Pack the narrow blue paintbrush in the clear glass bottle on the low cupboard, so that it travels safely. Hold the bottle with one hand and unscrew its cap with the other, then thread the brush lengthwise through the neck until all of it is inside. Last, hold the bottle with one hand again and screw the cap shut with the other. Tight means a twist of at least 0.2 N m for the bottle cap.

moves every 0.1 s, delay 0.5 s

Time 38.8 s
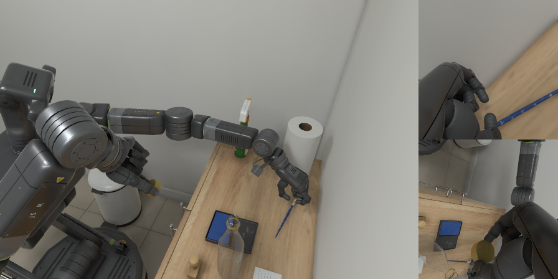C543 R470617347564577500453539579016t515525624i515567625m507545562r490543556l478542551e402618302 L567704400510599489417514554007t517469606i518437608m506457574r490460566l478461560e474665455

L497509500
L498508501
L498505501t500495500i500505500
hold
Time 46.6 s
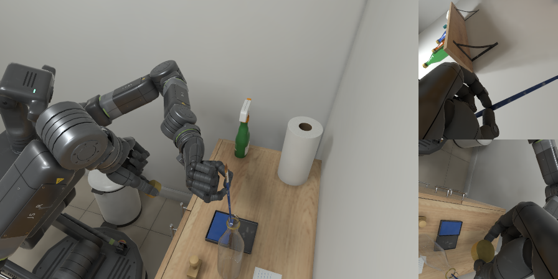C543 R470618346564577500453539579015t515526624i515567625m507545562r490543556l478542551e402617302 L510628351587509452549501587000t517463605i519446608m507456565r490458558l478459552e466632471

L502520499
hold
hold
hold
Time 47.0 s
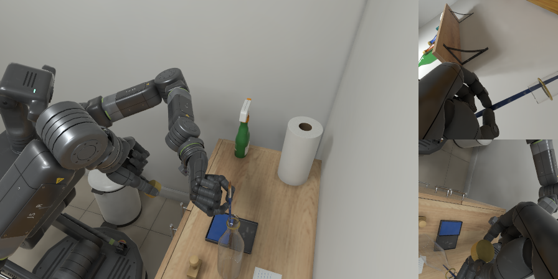C543 R470618346564577500453539579016t515526624i516567626m507545562r490543556l478542551e402617302 L512640350586514452548502587000t517463605i519446608m507456565r490458558l478459552e469639471

hold
hold
L500499500
hold
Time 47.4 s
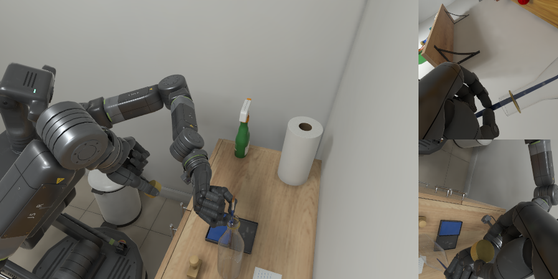C543 R470618346564577500453539579016t515525624i516567626m507545562r490543556l478542551e402617302 L513649350586519452548503587000t517463605i519446608m507456565r490458558l478459552e470644470

hold
L499499501
hold
hold
Lt501499499i500502499
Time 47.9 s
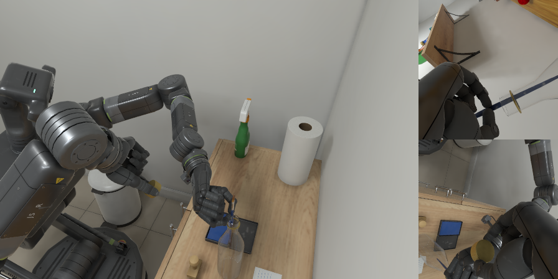C543 R470618346564577500453539579016t515525624i516567626m507545562r490543556l478542551e402617302 L513649350586519452548503587000t517463605i519446608m507456565r490458558l478459552e470644470

Lt500499500i500501500
Lt500501500i500499500
Lt500502500i500498500
Rt502513497i501486496 Lt500503501i500497500
Lt500507501i499492500m500501503r500500502l500500502
Lt500508502i499491500m500500506r500500504l500500503
Lt500504500i499493500m500500506r500501503l501502505
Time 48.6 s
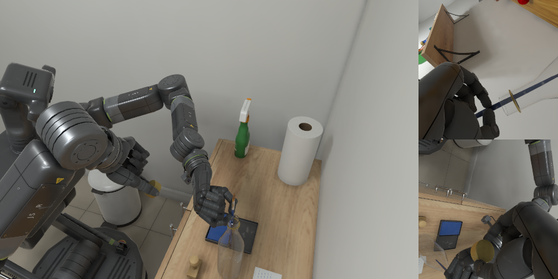C543 R470618346564577500453539579016t515525624i516567626m507545562r490543556l478542551e402617302 L513649350586519452548503587000t518463605i519446608m507456565r490458558l478459552e470644470

Lm500500505r500500502
Lm500500504r500500502l500500502
L496497505498499503500t499505500i499495499l500500502
L490493514495499508500t498510501i498489499r500500502
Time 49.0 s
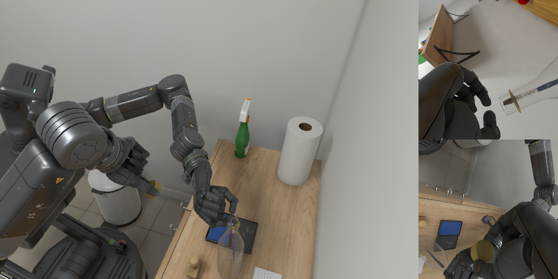C543 R470618346564577500453539579016t516525624i515567625m507545562r490543556l478542551e402617302 L514649350586519452548503587003t518467606i519442608m507456566r490459558l478459553e470644470

L486492522491499516500t498515504i498485503r500500502
L486494525486498523500t497515511i498484513
L490500523482498529500t499514515i499484517r500500502
L494504520480497531500t502517513i500487512r500501501
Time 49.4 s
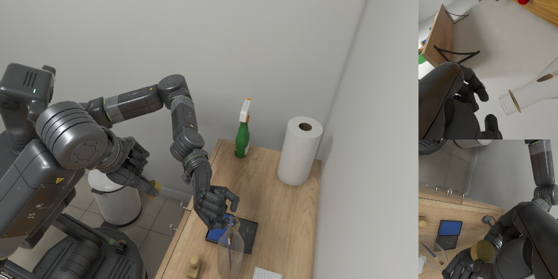C543 R470618346564577500453539579016t516525624i515567625m507545562r490543556l478542551e402617302 L513649350586519452548503588011t518471606i518435608m507456573r490459563l479460558e470644471

L498507517479497533500t501518506i500485503
L499508515480497533500t501514501i500488499
L501510514479498533500t499509498i500492498
L502510514480497533500
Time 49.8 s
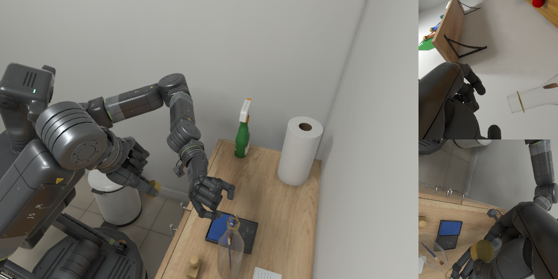C543 R470617346564577500453539579016t516525624i515567625m507545562r490543556l478542551e402617302 L509647356582529451545521587034t515486612i515418614m507456574r490459565l479461559e470647477

L503513512480497534500
L503512510481497534500
L504514508481498534500
L505514507481498534500
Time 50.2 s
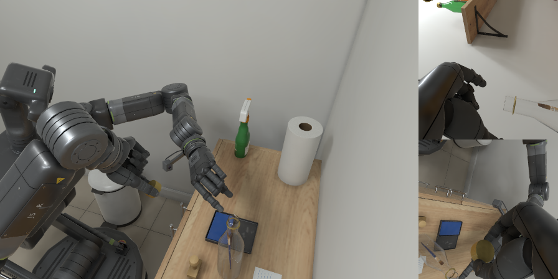C543 R470618346564577500453539579016t516525624i515567625m507545562r490543556l478542551e402617302 L508650363567548443524558578067t516508624i515397624m507456574r490460566l479461559e469661484

L506516504482498534500e493531496
L506516502483497534500e493530494
Rt499513497 L506516500483498534500
L506518499483498535500
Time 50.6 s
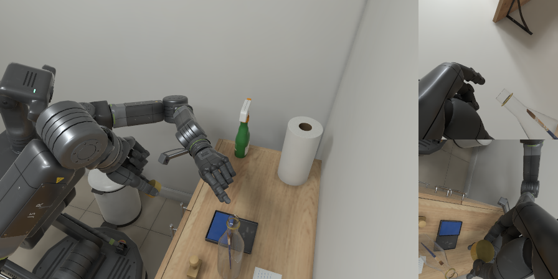C543 R470618347564577500453539579016t516525624i515567625m507545562r490543556l478542551e402617302 L508656367545557431489580559072t515512623i515395623m507456574r490460566l479461559e468675486

L507519498483499536500
L506519497484499535500
L506519497484499535500
Rt502514497 L504519497483499535500
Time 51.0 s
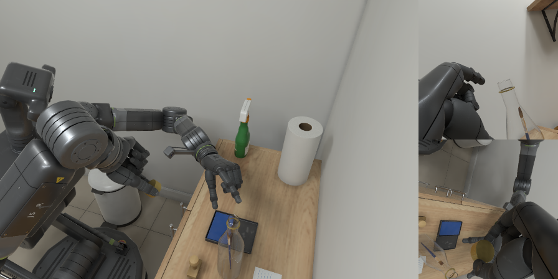C543 R470617347564577500453539579016t516525624i515567625m507545562r490543556l478542551e402617302 L510661369520554419451577539072t515512623i515395623m507456574r490460566l479461559e465687485

L504520498483499536500
L504520498484499536500
L503515499488499528500
L501508500493499515500
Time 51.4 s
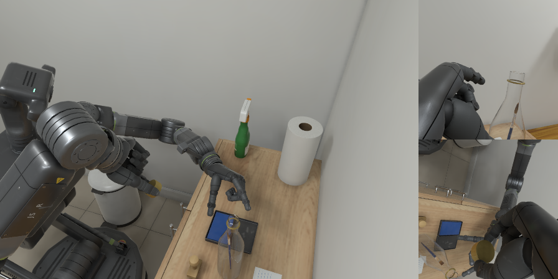C543 R470618346564577500453539579016t514525624i515567625m507545562r490543556l478542551e402617302 L512668368499540408418553524072t515512623i515395623m507456574r490460566l479461559e462698481

hold
hold
hold
hold
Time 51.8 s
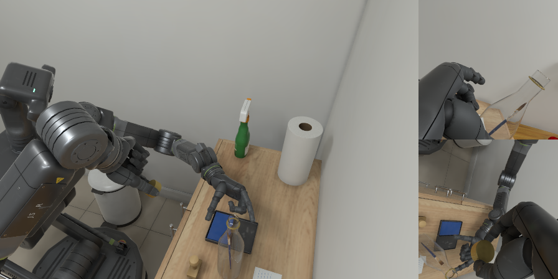C543 R470618347564577500453539579016t515525624i515567625m507545562r490543556l478542551e402617302 L514675367486515402402512516072t515512623i515395623m507456574r490460566l479461559e457709476

Li502500501m499500510r500501504l500501501
Li504500501m498492530r499499523l501503512
Li505500501m498464546r496476549l499493536
Li504500500m498442537r496443549l495461546
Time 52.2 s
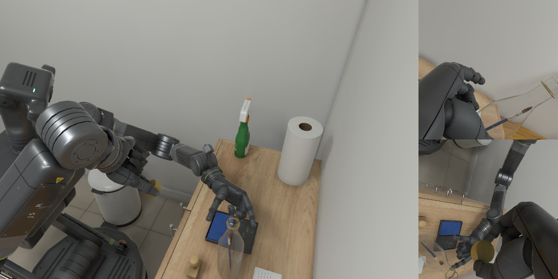C543 R470618347564577500453539579016t515525624i515567625m507545562r490543556l478542551e402617302 L514677367486507401401500514072t515512623i515395623m507456574r490460566l479461559e456711475

Lm500450517r498442528l491435527
Lr501461505l494449506
Lm500490499r501483498l500477495
Lm500496500r500492499l501493497
Ll500495497
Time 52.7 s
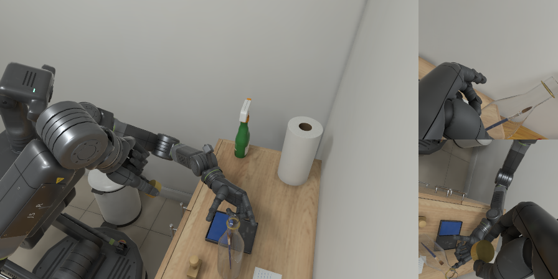C543 R470618346564577500453539579016t515525624i515567625m507545562r490543556l478542551e402617302 L514678367486507401401500515083t515512623i520395624m504435617r488449607l479460588e456711475

Ll499496498
hold
hold
hold
